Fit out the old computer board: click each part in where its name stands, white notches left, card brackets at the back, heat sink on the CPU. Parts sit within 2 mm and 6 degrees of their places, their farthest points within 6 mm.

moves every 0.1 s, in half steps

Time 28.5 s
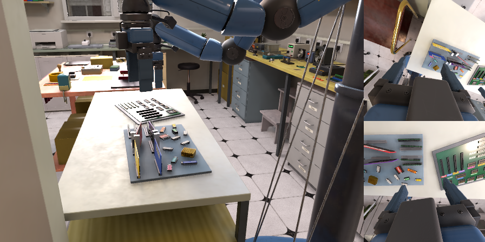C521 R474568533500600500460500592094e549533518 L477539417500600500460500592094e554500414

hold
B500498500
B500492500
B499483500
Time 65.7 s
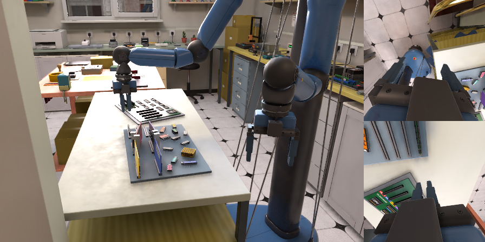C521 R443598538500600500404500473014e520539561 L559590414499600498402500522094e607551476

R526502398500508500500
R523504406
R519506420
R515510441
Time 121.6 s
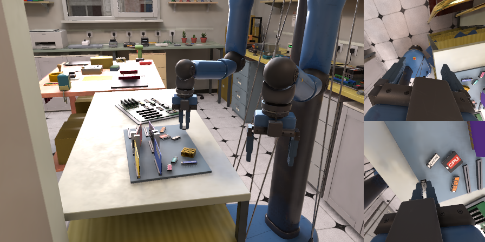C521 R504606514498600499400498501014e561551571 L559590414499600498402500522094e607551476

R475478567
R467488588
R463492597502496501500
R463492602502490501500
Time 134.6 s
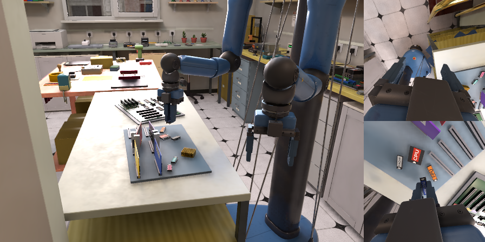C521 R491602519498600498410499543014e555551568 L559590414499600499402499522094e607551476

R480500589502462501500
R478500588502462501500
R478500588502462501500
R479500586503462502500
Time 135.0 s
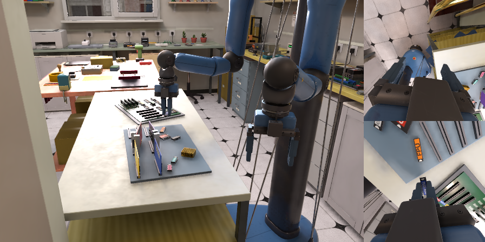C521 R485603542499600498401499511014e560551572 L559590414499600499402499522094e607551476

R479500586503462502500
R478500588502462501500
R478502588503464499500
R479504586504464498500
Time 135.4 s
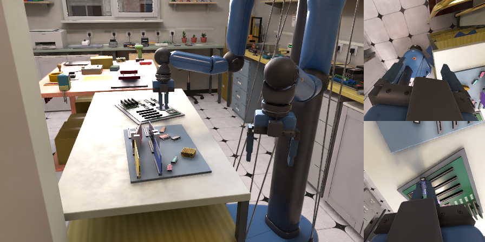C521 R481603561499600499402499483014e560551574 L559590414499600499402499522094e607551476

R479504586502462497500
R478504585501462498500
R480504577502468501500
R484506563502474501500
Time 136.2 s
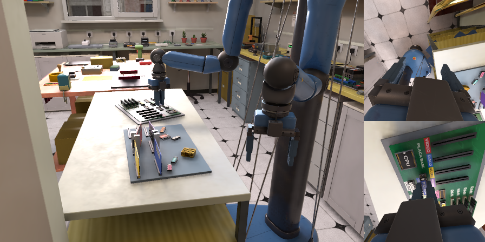C521 R475607585500600500413500450014e555551576 L559590414499600499402499522094e607551476

R499502502
R500500500
hold
hold
R500508500
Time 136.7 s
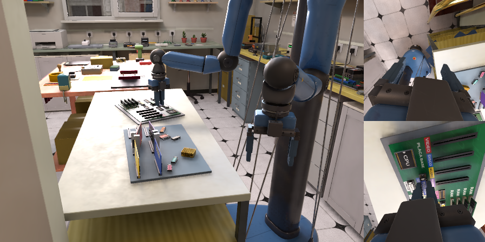C521 R475607585500600500414500449014e554551576 L559590414499600499402499522094e607551476

R503518499
R503518499
R500512500
R500506500
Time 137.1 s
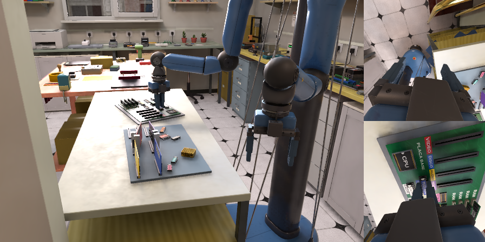C521 R475610584500600500414500449014e554551576 L559590414499600499402499522094e607551476

hold
hold
R500522500
R500538500
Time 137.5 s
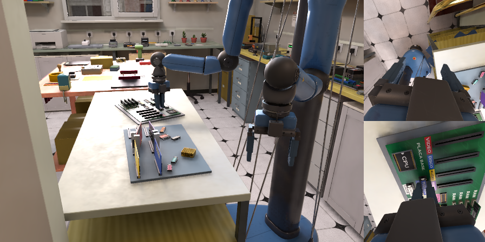C521 R475610584500600500414500449014e554551576 L559590414499600499402499522094e607551476

R500540500
hold
hold
hold
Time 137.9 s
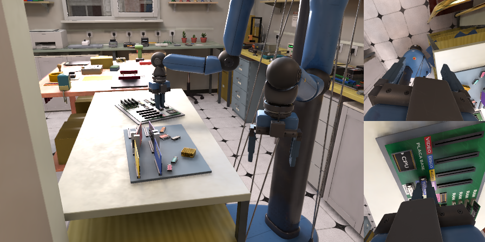C521 R475610584499600500414499449014e554551576 L560590414499600499402499522094e607551476

R502530501
R502522501
R500514500
R500508500
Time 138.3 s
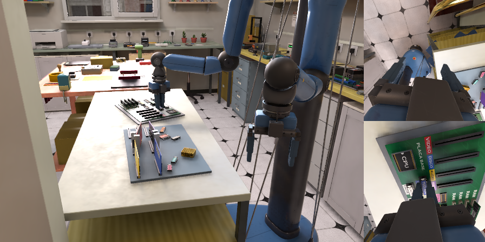C521 R475610584499600500414499449014e555551576 L559590414499600499402499522094e607552476

R500504500
R500500500
R500496500
hold
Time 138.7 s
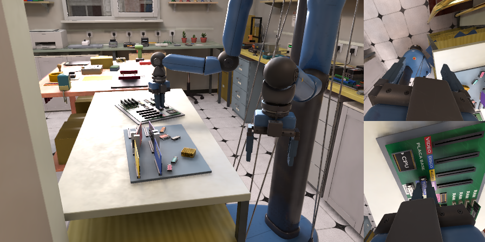C521 R475610584500600500414500449014e555551576 L559590414499600499402499522094e607552476

R500494500
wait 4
R500494500500500500510
R500494500500500500509
hold
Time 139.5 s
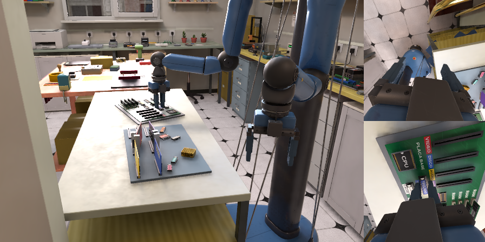C521 R475610584499600500414500449024e555551576 L559589414499600499402499522094e607551476

hold
R503494499
R501480498
R502470485
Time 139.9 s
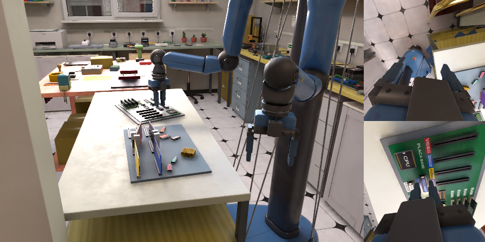C521 R475606584500600500414500449023e555551576 L559590414499600499402499522094e607551476

R507462462
R511466436
R515474412
R516480399498504499503
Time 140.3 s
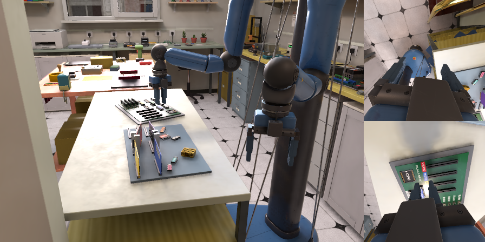C521 R478600568500600500414500450023e557551574 L559590414499600499402499522094e607551476

R516484395498512499500
R516484395500520500500
R515484394500526500500
R516484395498528499503
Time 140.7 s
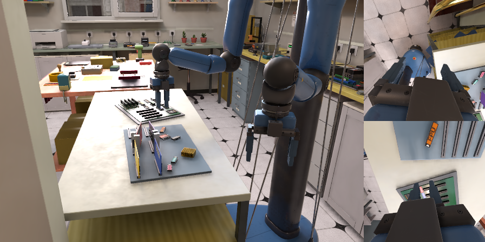C521 R481596545500600501407500464026e556551572 L559590414499600499402499522094e607551476

R516482395498528499500
R516482395498528499500
R515482394498528499500
R515484394498528499500
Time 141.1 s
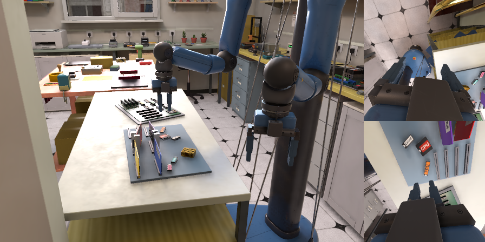C521 R485593524500600501402500482026e551550566 L559590414499600499402499522094e607551476

R515484394497528501500
R516484395497528501500
R516482395500530500500
R516482395500528500500
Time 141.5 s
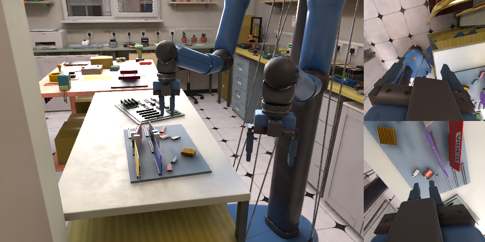C521 R489589498500600501400500507026e544547555 L559590414499600499402499522094e607552476

R516482395498528499500
R516482395498526499500
R516482395498518499500
R515490401498512499500
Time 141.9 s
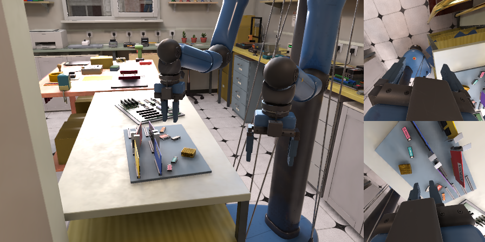C521 R493585474500600500403500523026e539541540 L559590414499600499402499522094e607551476

R513504411
R511530429
R508562446
R505578461
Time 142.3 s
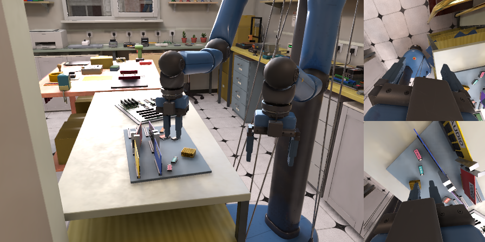C521 R495594459501600501403501525026e536534529 L559590414499600499402499522094e607551476

R504576474
R502562485
R500544493
R499528497
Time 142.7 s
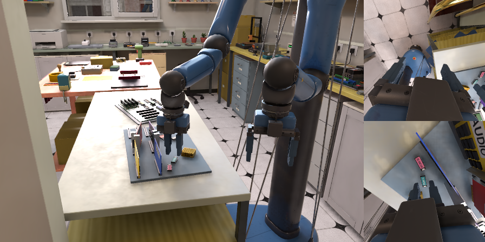C521 R495606456501600500403501525026e534530524 L559590414499600499402499522094e607551476

R500516500
R500506500
hold
hold
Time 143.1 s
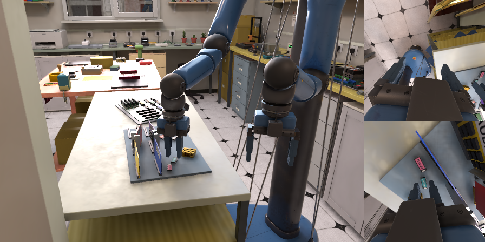C521 R496608456501600500403501524026e534530523 L559590414499600499402499522094e607551476

R502510501
R503520499
R501518498
R500510500
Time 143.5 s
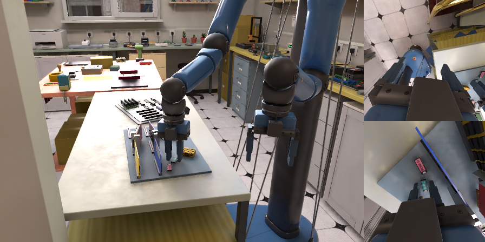C521 R496611456501600500403501524026e534528522 L559590414499600499402499522094e607551476

hold
hold
R502500501500500500474
hold
R500500500
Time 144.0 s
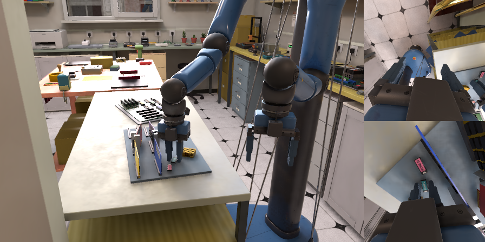C521 R496612456501600500403501524023e534528522 L559590414499600499402499522094e607551476

hold
hold
hold
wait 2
R501486503
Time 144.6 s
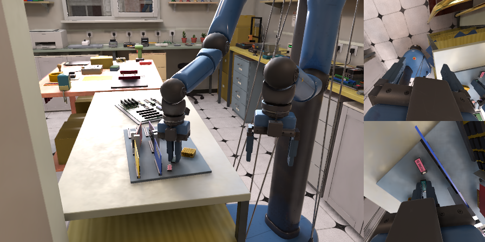C521 R496612456501600500403501524013e534528522 L559590414499600499402499522094e607551476

R499466509500502500500
R495442523500510500500
R495426539502518501500
R494434555502522501500
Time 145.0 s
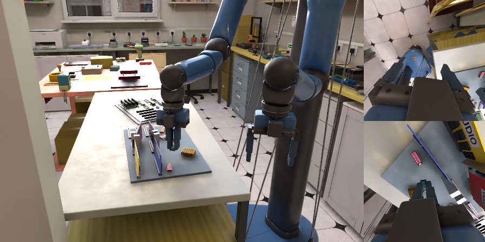C521 R495600461500600500405500531013e537534529 L559590414499600499402499522094e607552476

R492454566500526500500
R487478577500532500500
R487496586501536498500
R485502592501538498500
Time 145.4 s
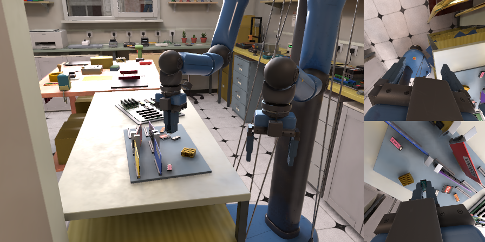C521 R493594477500600499415500552013e540542542 L559590414499600499402499522094e607552476

R485504592500538500500
R485504592502538501500
R486504590502538501500
R486504590500538500500
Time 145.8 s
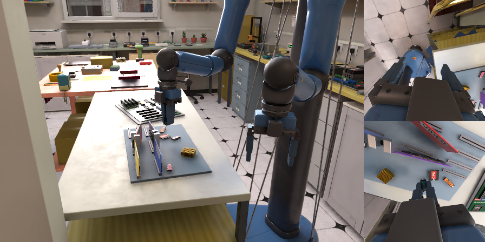C521 R489595498500600499434500575013e545547555 L559590414499600499402499522094e607551476

R483504591501538498500
R482504590503538499500
R480504589502538501500
R480504589500538500500
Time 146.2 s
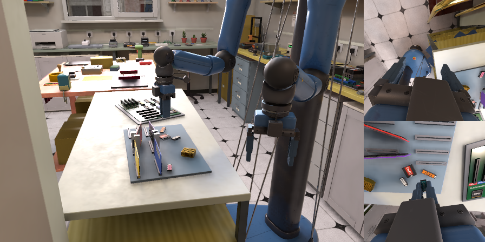C521 R485596518500600500459500591013e549550564 L559590414499600499402499522094e607551476

R478502588500536500500
R475502588502536501500
R474504587502538501500
R472504586502538501500
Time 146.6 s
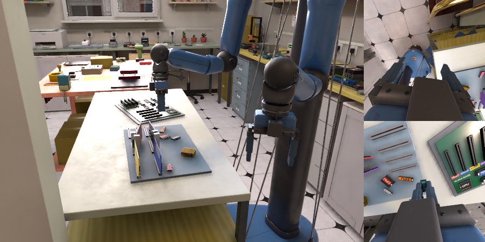C521 R480596538500600499487501599013e552551569 L559590414499600499402499522094e607551476

R469504587503538499500
R469502587501538498500
R466502585500538500500
R464502584502536501500
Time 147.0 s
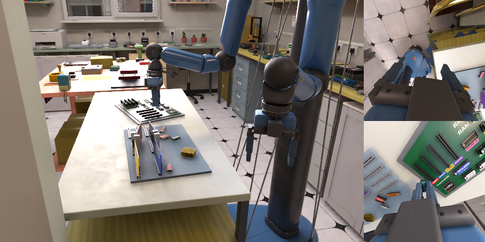C521 R473597557500600499516501599013e550550572 L559590414499600499402499522094e607551476

R464504584502536501500
R461504584502538501500
R458502582502538501500
R459502581500538500500
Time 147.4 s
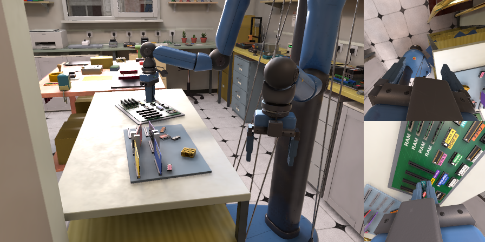C521 R464598576500600500544500590013e543549575 L559590414499600499402499522094e607551476

R459502581500538500500
R458502582502538501500
R458504582502538501500
R459504581502536501500
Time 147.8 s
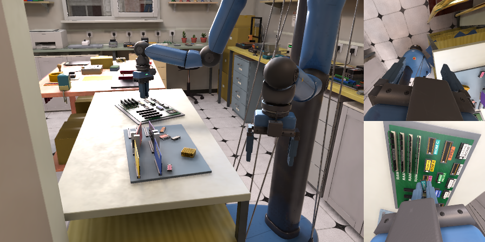C521 R455599594500600500568500573013e533546580 L559590414499600499402499522094e607551476

R459506578502536501500
R462514568500532500500
R470522556500526500500
R481526538502516501500
